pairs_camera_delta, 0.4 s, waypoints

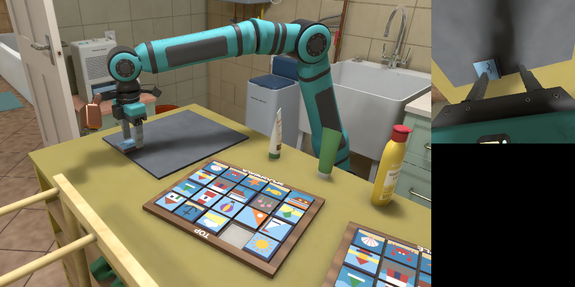R -244 -13 988, -1 88 47, 65 36 -67, 66. Camera 507, 1 -88 -47

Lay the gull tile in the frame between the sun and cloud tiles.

position x=-27 y=-8 z=+31 rotation rx=+0.4 ry=+0.4 rz=+0.5
